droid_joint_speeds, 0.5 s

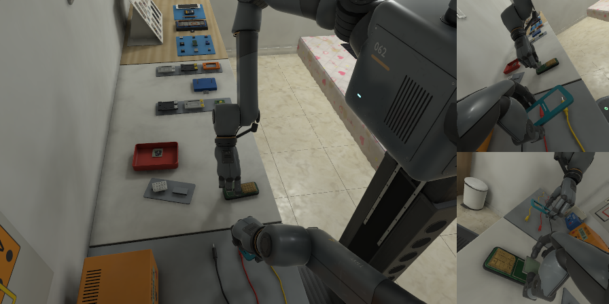R joints 71 72 -127 119 46 1 5, 384 -174 37, 1 1 -100, 17 98 1, 16, tips 17 23 108, 26 67 109, 6 44 65, -13 42 58. L joints 59 63 -104 123 33 -22 28, 395 53 78, -1 0 -100, -30 95 0, 43, tips 17 -17 123, 26 -76 125, 6 -76 124, -14 -43 57. Torso joints 763. Base. Camera 556 400 783, -19 -68 -70, -97 25 2

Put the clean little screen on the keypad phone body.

[-0.05, -0.06, 0.01, -0.07, -0.01, 0.03, -0.01, 0.99, 0.000, 0.000, 0.000, 0.000, 0.000, 0.000, 0.000, 0.000, 0.000, 0.000, 0.000, 0.000, 0.00, 0.00, 0.00, 0.00, 0.01, 0.01, 0.00, 0.72, 0.000, 0.000, 0.000, 0.000, 0.000, 0.000, 0.000, 0.000, 0.000, 0.000, 0.000, 0.000, 0.000, 0.000, 0.000, 0.000]
